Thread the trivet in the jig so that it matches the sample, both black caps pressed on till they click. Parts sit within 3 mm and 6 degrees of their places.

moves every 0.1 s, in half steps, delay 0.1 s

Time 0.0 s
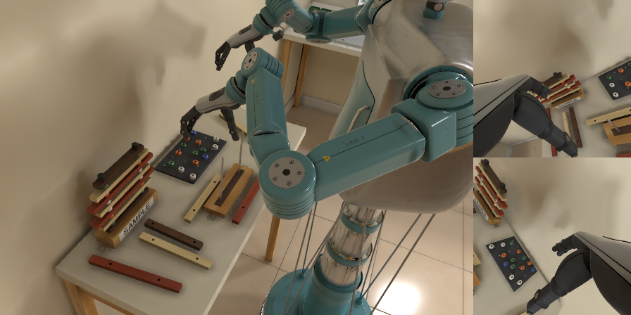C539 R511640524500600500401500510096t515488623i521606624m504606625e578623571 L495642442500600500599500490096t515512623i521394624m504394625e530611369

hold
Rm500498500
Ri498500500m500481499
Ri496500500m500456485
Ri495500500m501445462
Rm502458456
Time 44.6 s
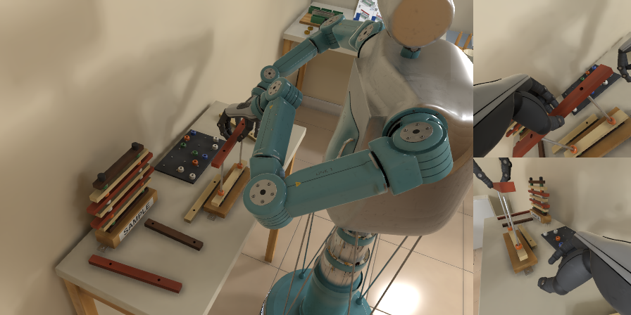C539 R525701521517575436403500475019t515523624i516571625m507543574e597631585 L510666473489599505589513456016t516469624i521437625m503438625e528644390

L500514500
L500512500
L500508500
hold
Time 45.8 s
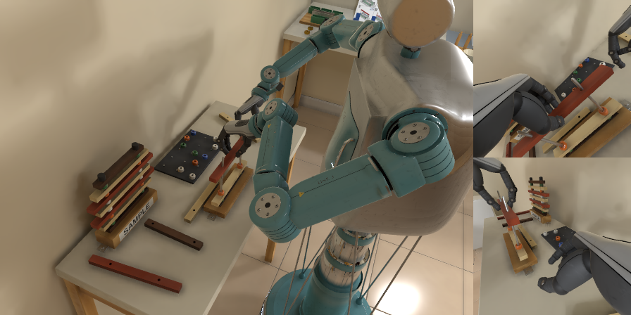C539 R525701522517575436403500475019t515523624i516571625m507543574e597631585 L510682473489599505588512454016t515469624i521438625m503438625e532651387

R493484498500504500500 L500580498
R486466495500508500500 L500574498t500486496i500508498m501507497
R475436490500512500500 L500554498t500495499i500503499m500502499
R463414485500518500500 L501534498t500501500i500499500m500499500
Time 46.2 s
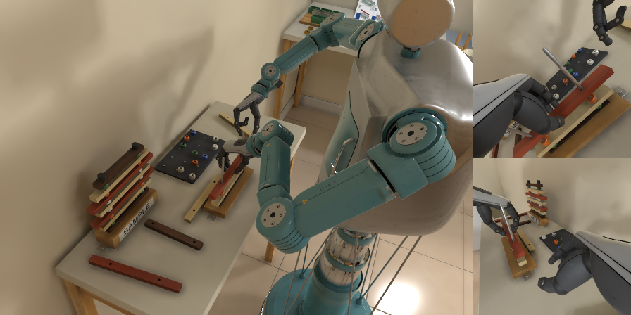C539 R522696521514575435402501479019t515523624i516571625m507543574e597629585 L510698472489599504588512454017t515470624i521437625m504438625e536656385

R453404477499524502500 L500514500t500501500i500499500
R448412474498526500500 L500504500t499502500i500498500m500498500
R448440468500528498500 Lt499502500i500498500m500498500
R447474464500528498500 L500498500t500505500i500494500m500493500
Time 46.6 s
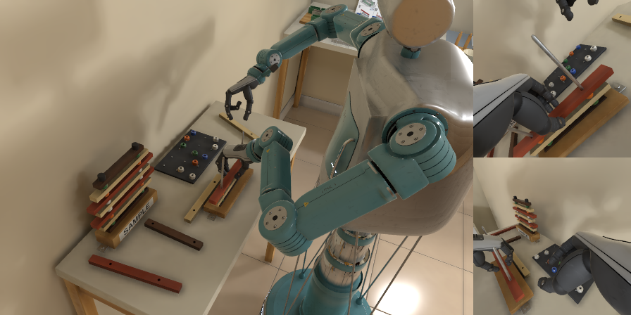C539 R512678516503575434400500495019t515523624i516571625m507543574e595622586 L510701472488599505588512454021t515472624i521435625m504436625e538658385

R442516459498532500500 L500484500t500505500i500493500m500493500
R435550457499534502500e451584463 L498470500t500504500i500495500
R431570456499538502500 L486466502500494498500i500499500
R429580458500538500500 L471470499501486498500
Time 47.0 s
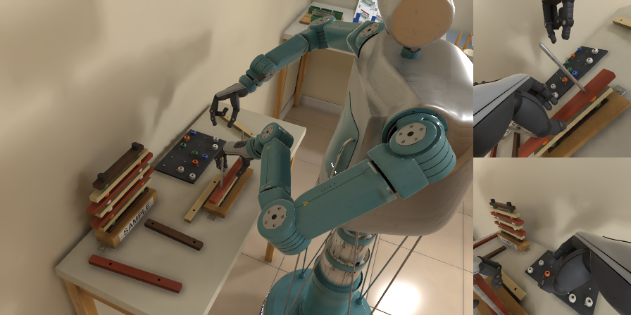C539 R499682507489574434401500517019t515523624i516571625m507543574e585631582 L510697472489599505588512455033t515477624i521429625m503429625e537657385

R430582462500538500500 L449476495505476495500e487484514
R430584462500538500500 L433482488507470494500i500500501e487484514
R431582464500538500500 L428486484507466494500m501500500e489488515
R433578466500536500500 L430494479505464495500e494492516
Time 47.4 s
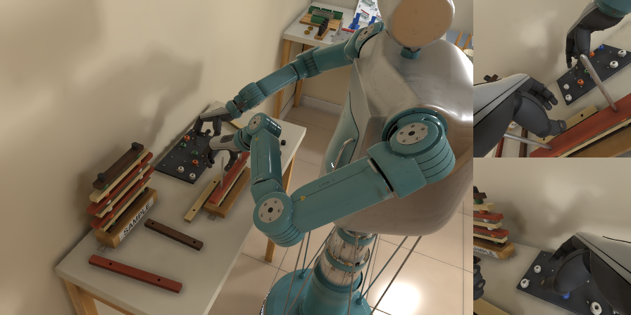C539 R484699499472574439409500542019t515523624i516571625m507543574e577652567 L499692471491599506595510471033t515477624i521429625m504429625e534655387

R450562474502530500500 L432498470505462497500e496494509
R469544483502520500500 L437500463508462498500
R486524493502510500500 L443502455506462499500
R495510497 L448506449506462499500
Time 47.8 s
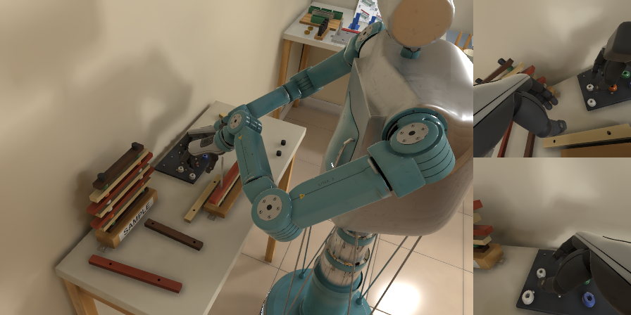C539 R474709495461574445418500558019t515523624i516571625m507543574e571664551 L485692464493599509600508499033t515477624i521429626m504429625e533653389

L452508442506462499500
L456510435504462499500
L459512430504462499500
L463514429504464501500e503500479
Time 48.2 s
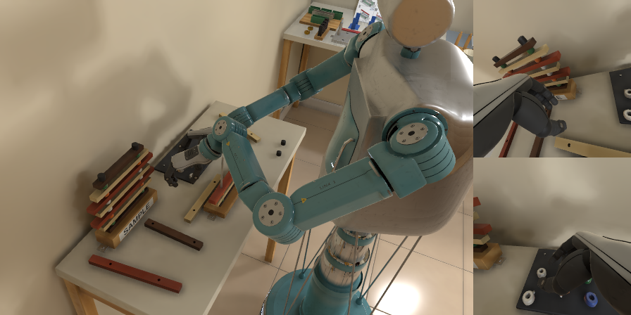C539 R473710495461574446419500558019t515523624i516571625m507543574e571665549 L475693452492599510596506526033t515477624i521429626m504429625e534654388

L466514426504464501500e502498477
L468516424504462501500e505500478
L470518423504462501500
L470518425504462501500
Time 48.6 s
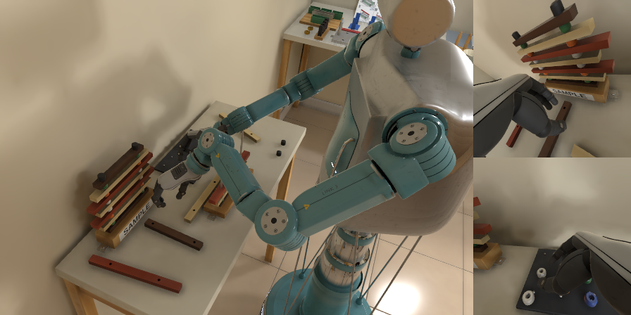C539 R473710495461574446419500558019t515523624i516571625m507543574e571665549 L467697437488599511586504552033t515477624i521429626m504429625e535654383

L472520425504462501500
L474520422505462503500
L473520420505462503500
L476520422502464501500
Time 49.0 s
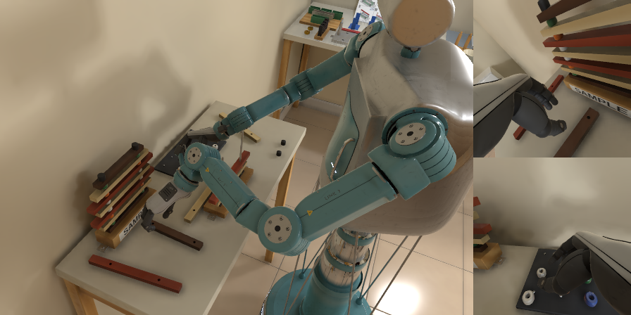C539 R473710495461574446419500558019t515523624i516571625m507543574e571665549 L461701420484598511568503573033t515477624i521429626m504429625e536655380

L476522422502464501500e498494490
L476522424503462503500
L476520424503462505500
L480518429503466503500
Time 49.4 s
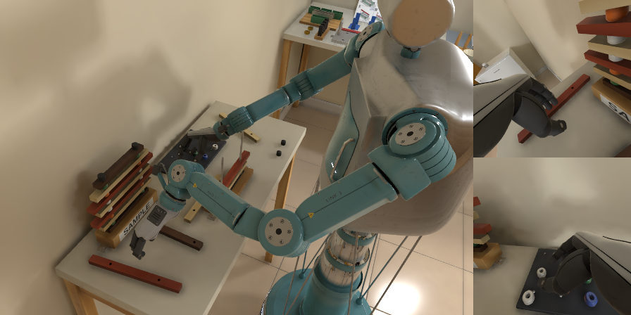C539 R473710495461574446419500558019t515523624i516571625m507543574e571665549 L456705404480598509546501589033t515477624i521429626m504429625e536655378

L484516444502474501500
L489510464500482502500
L494504483500492502500
hold
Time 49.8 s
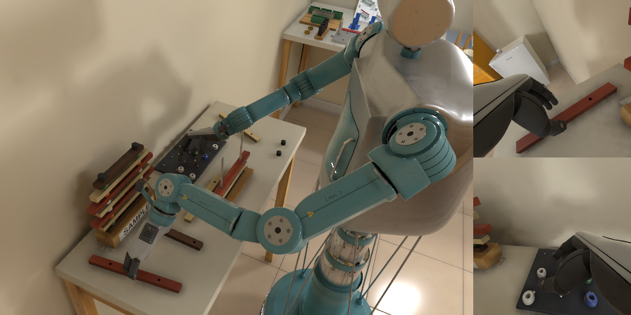C539 R473710495461574446419500558019t515523624i516571625m507543574e571665549 L452708394477597507530500595033t515477624i521429626m504429625e535654379

hold
hold
R490502494
R482506488
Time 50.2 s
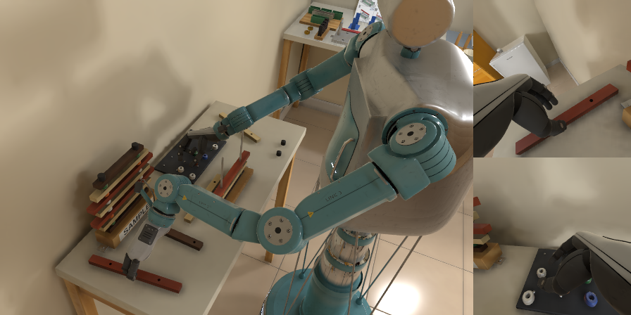C539 R473710495461574446419500558019t515523624i516571625m507543574e571665549 L452708393477597507530500595033t515477624i521429626m504429625e535654379

R480514485500502502500
R482524486t500503500i500498500
R490526492t500505500i500492500
R496520499t500505500i500490500
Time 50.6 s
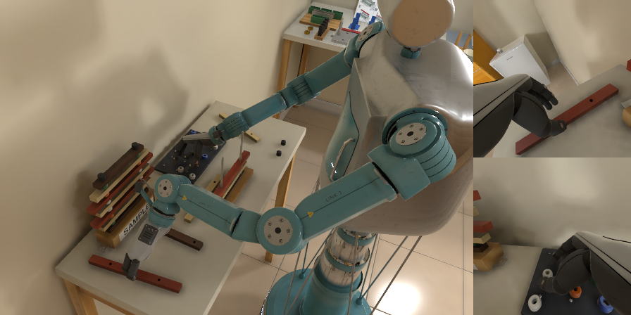C539 R469714492460574446419499559017t515525624i516570625m507543574e568666544 L452708393477597507530500595033t515477624i521429626m504429625e535654379

R500510500t500504500i500495500
R500504500t500504500i500496500
Rt500504500
Rt500501500
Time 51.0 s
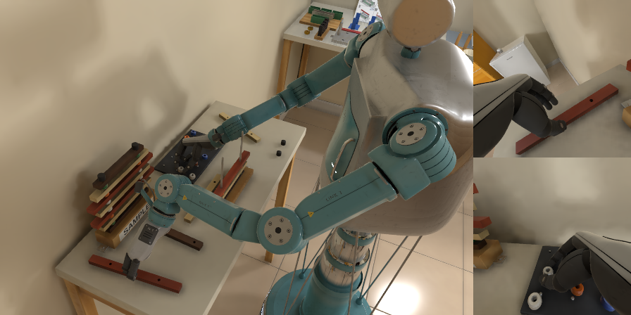C539 R469715492460574446419499559009t516529625i516562626m507543574e568667543 L452708393477597507530500595033t515477624i521429626m504429625e535654379

Rt500508497i501491497m500500499
Rt501516495i503485494m500500497
Rt501517494i503484494
R498498500t500513497i501489497m500500497
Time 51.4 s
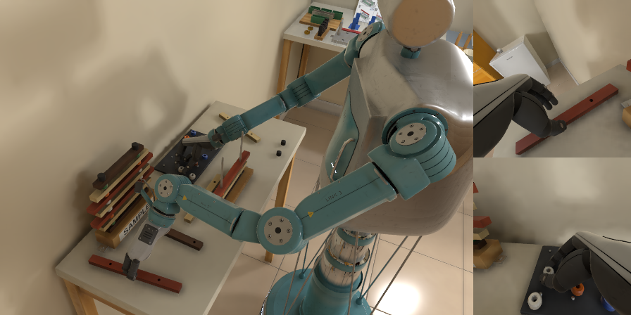C539 R469716492460574446419499559005t516531624i516559624m507543572e568667543 L452708393477597507530500595033t515477624i521429626m504429625e535654379

R500484500t500508498i500494498m500500497
R502464501m500500497
R511438501500498500500t501507498i501493498m500500497e498480533
R524418498t501506498i501494498m500500497e499474544
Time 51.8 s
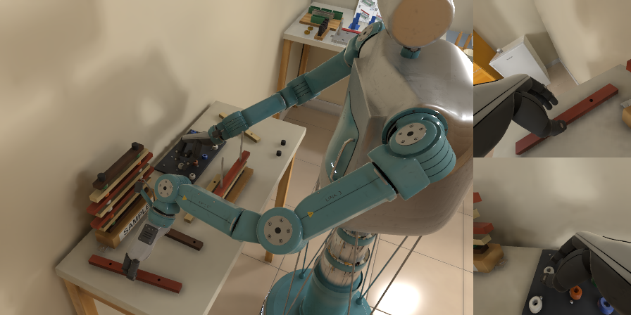C539 R469711492460574446419499559005t515531624i516560625m507543568e568666544 L452708393477597507530500595033t515477624i521429626m504429625e535654379

R537408484t501507498i501493498m500500497
R545406466500498498500t501508498i502491497m500500497
R547408451t501512497i502488496
R548412444500500500500t501514496i502486495m500501498e485494491
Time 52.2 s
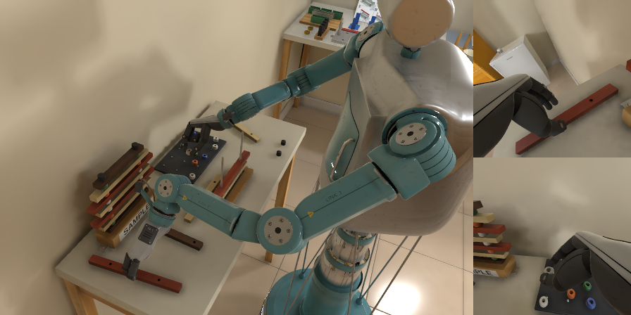C539 R477692487461574446418500558005t516531624i516560625m507544565e568662551 L452708393477597507530500595033t515477624i521429626m504429625e535654379

R551418439t501516495i502484494e478498479
R551422435t502517494i503483493e473500468
R557430432i503483494m500501499e472504456
R560436429500502500500i503484494e470506446
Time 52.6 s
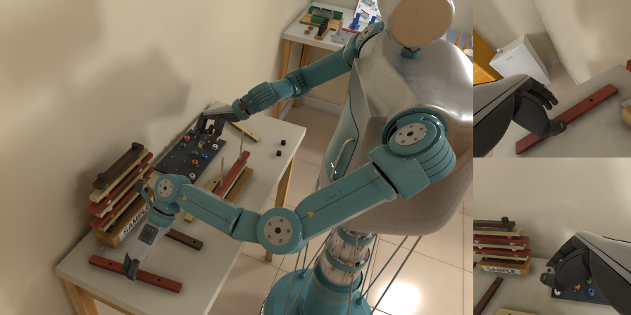C539 R488675475460574446419499558005t515532624i516559625m507545563e564662547 L452708393477597507530500595033t515477624i521429626m504429625e535654379

R563450426t502516495e473508437
R561464431e480510437
R547486449t501511497i501487496e490510455
R527506470t501506499i500493498
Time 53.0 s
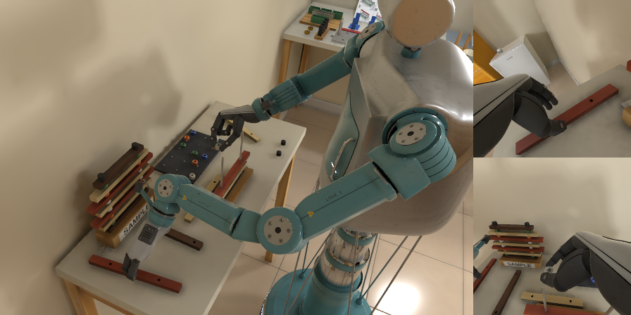C539 R501665460460574446419499559005t515533624i516559625m507545563e559663535 L452708393477597507530500595033t515477624i521429626m504429625e535654379

R511510487t501504499i500495498
Rt501504499i501496499m500499501
Rt501504499m500499502
R500500500
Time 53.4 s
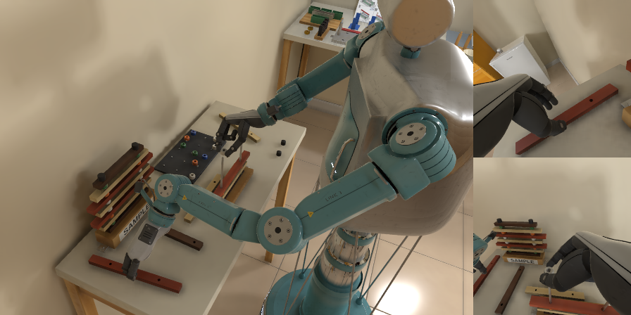C539 R503666457460574446419499559006t516531624i516560625m507545563e559665531 L452708393477597507530500595033t515477624i521429626m504429625e535654379

Rm500500502
R500502500t500505499
R498508499500498498500
R498516499
R498520500
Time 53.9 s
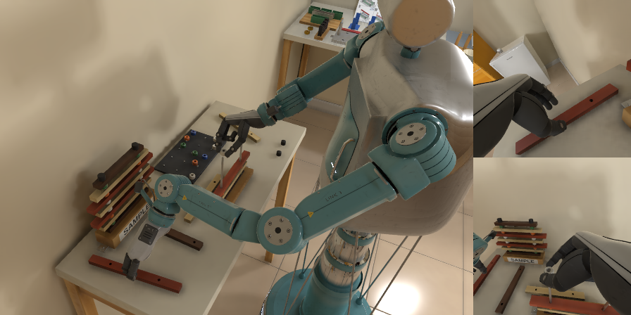C539 R503667457461574446419500559006t516531624i516560625m507544565e559665531 L452708393477597507530500595033t515477624i521429626m504429625e535654379

R500530500t501504499m499500501
R500542500
R500560500
R500580500m500500501e529518515
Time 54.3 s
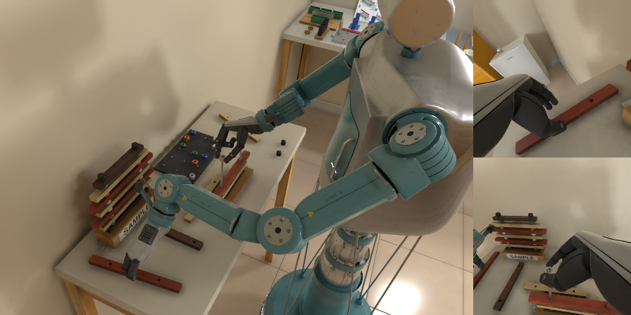C539 R503673457461574446419500558006t516531624i516560625m506544566e562667533 L452708393477597507530500595033t515477624i521429626m504429625e535654379

R500590500e531516515
R500592500e532516510
R502576500t500502500i500498500e526514506
R502554500t501500500i500501500
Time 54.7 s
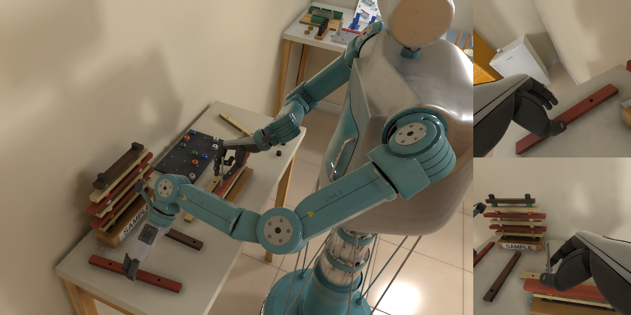C539 R502691457461574446419500558006t516531624i516560625m506544567e569671535 L452708393477597507530500595033t515477624i521429626m504429625e535654379

R500530500t500499500
Rt500498500i500501500
Rt500498500i500502500m500500499
Rt500497500i500503500
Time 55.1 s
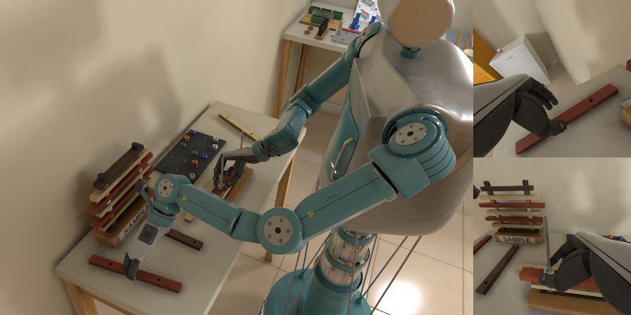C539 R503699457461574446419500558008t516530624i516561626m506544567e571672535 L452708393477597507530500595033t515477624i521429626m504429625e535654379

R504496507t500494500i500508500m500500502
R513490517t499495500i499507500m500498504
R517480525m500499504
R516468523501498498500m500499504
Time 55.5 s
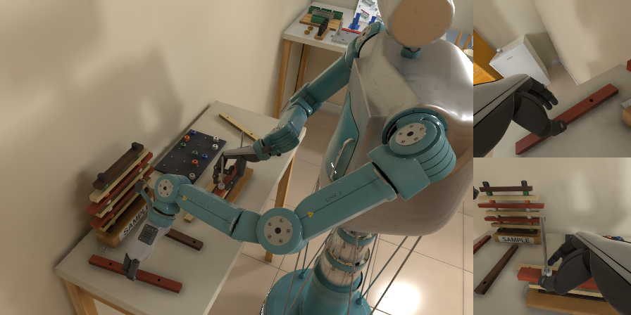C539 R504698459461574446419500558017t516525624i516568626m506544568e572672537 L452708393477597507530500595033t515477624i521429626m504429625e535654379

R507452519505494497500
R493434514509490494500m500500502e463470516
R480436528511486493500m500500502e458460529
R470454551511484493500e474454552
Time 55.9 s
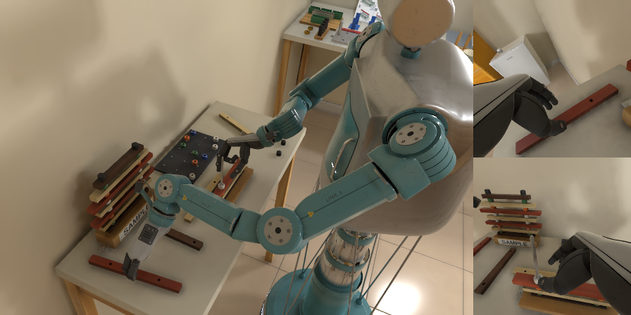C539 R505688463465577447417500555018t515523624i515570626m506543572e569669541 L452708393477597507530500595033t515477624i521429626m504429625e535654379

R466482577509482496500m500501502e499452577
R466506593507480496500e522448592
R473528602505478497500e539450593
R479538603504478499500e545450586
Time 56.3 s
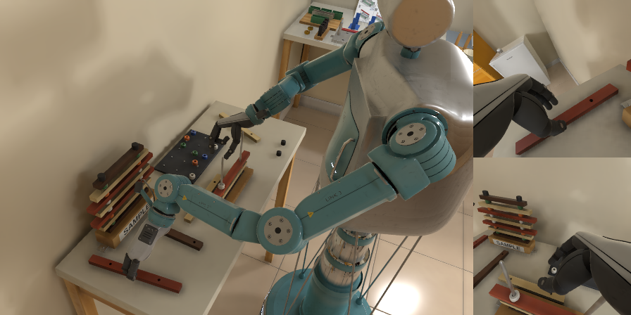C539 R500684477475582448410500544019t515523624i515570626m506543574e568659555 L452708393477597507530500595033t515477624i521429626m504429625e535654379

R487546601504480499500
R491550600506480499500
R496554598506480499500
R498556598504480499500
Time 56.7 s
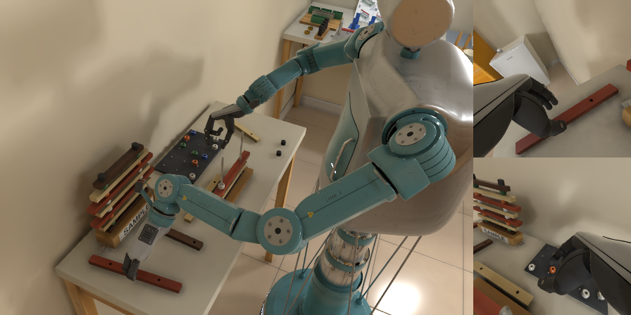C539 R497693499484584448404500530019t515523624i515570626m506544574e577649570 L452708393477597507530500595033t515477624i521429626m504429625e535654379

R500556595504480499500
R501554591504480499500
R502548578504484499500
R500534558502490500500e494472510
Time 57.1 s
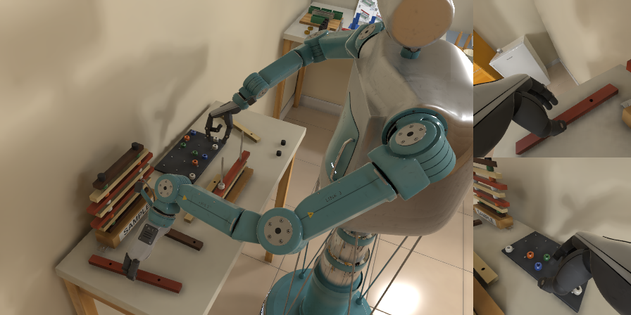C539 R497705518493586449401501515019t515523624i515570626m506544574e583641577 L452708393477597507530500595033t515477624i521429626m504429625e535654379

R500520533502494500500e493480506
hold
R500502502
hold
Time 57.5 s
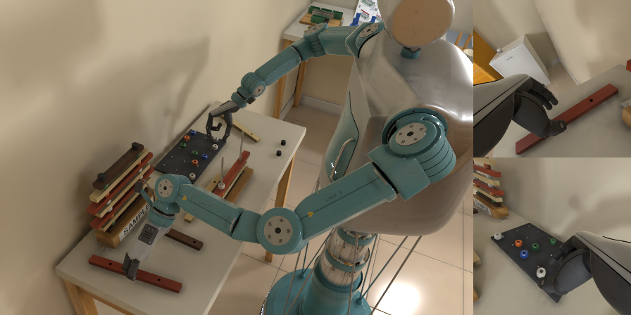C539 R497709527495586450401500510019t515523624i515570626m506544574e582637579 L452708393477597507530500595033t515477624i521429626m504429625e535654379

hold
R496504491
R492510484500500502500
R491520482
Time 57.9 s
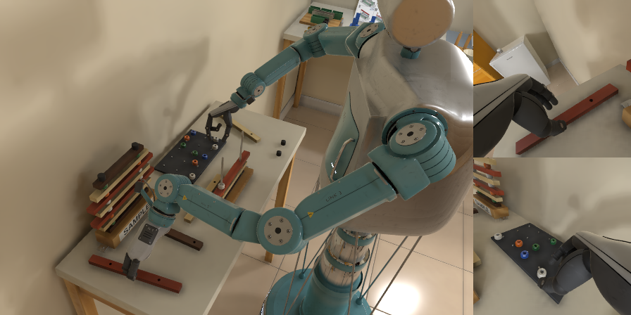C539 R497710526495586450401500510019t515523624i515570626m506544574e582637579 L452708393477597507530500595033t515477624i521429626m504429625e535654379

R492526486t500503500i500496500
R496526491t500505500i500494500
R497518497t500505500i500494500
R500510500t500505500i500494500
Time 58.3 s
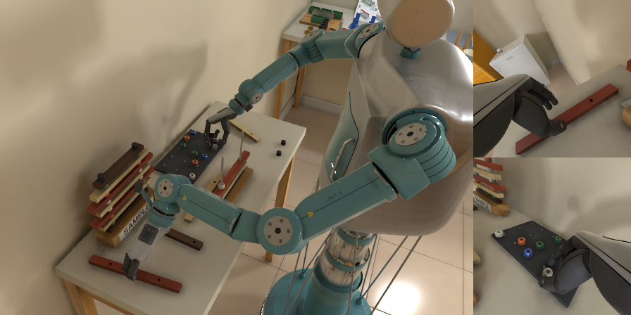C539 R495715523495586450401500510013t515527624i515566626m506544574e580641576 L452708393477597507530500595033t515477624i521429626m504429625e535654379

Rt500504500
Rt500504500
Rt500503499i501494498
Rt500505498i501492497m500500497
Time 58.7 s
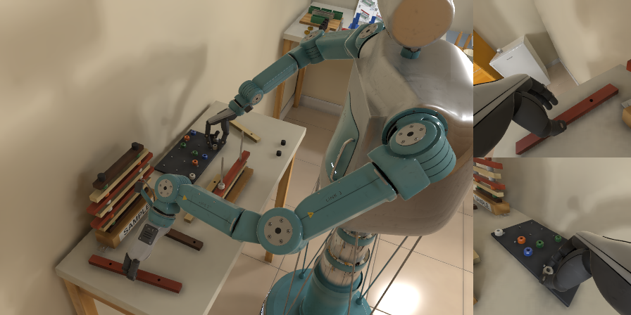C539 R495715523494586450401500510008t516530625i515562626m506544574e579642576 L452708393477597507530500595033t515477624i521429626m504429625e535654379

Rt500506498
Rt500508498i501493498m500500497
R500498500t500510498i501492499m500500497
R500486500i501492498m500500497
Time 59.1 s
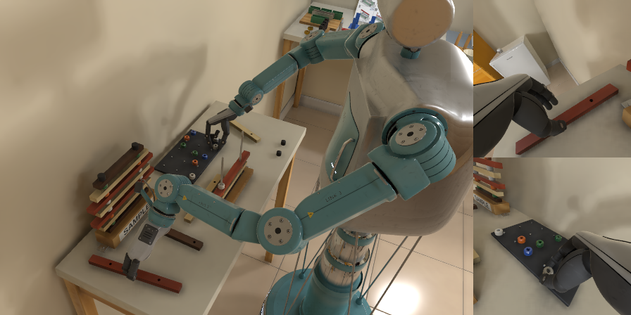C539 R496715523495586450401500510007t516530624i516559625m506544571e579642576 L452708393477597507530500595033t515477624i521429626m504429625e535654379

R500470498m500500497
R504454491500496500500t500507498i501493497m500500497
R513442480502494500500t501505499i501495499m500500497
R524430465500492500500t500504499i500496499m500500497
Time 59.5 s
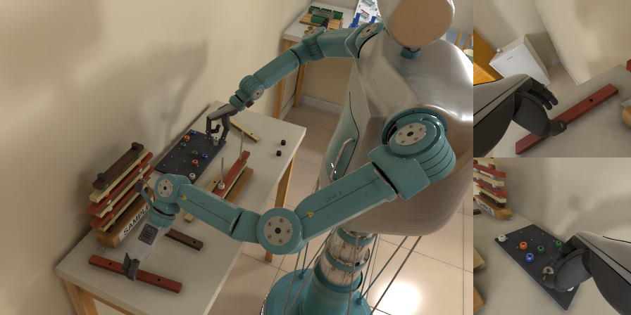C539 R496708522495587450400500509006t515531624i516559625m507544568e580640577 L452708393477597507530500595033t515477624i521429626m504429625e535654379

R533424452500490500500m500500499
R540420446500486500500
R540418446500486500500i501495499
R540416448500486500500
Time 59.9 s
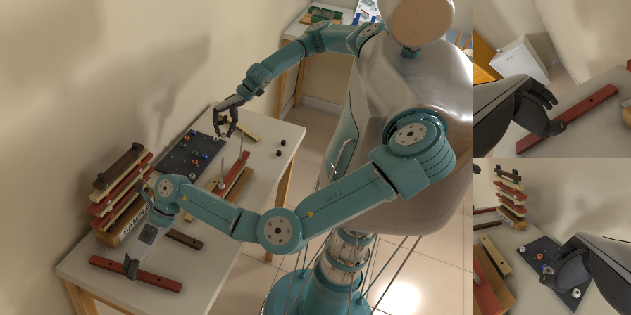C539 R503692512499587451400499501007t515530624i516560626m507544566e583635580 L452708393477597507530500595033t515477624i521429626m504429625e535654379

R540418446500486498500e494468508
R537420443500486498500
R534422440498486499500t500503499i500496498m500500501
R531432436498486500500i500497499m500500502
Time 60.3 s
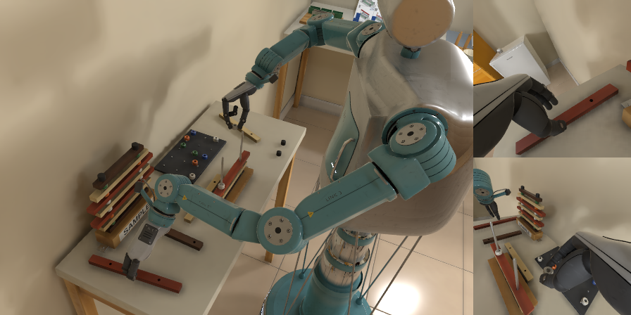C539 R511675501504587451400500491007t515530624i516560626m507544566e582629582 L452708393477597507530500595033t515477624i521429626m504429625e535654379

R527446437500488500500t500502499i500498499m500500503
R518470450500492500500t501506499i501495499
R510492468t501510498i501491497m500500499
Rt502511497i502489496m500500497
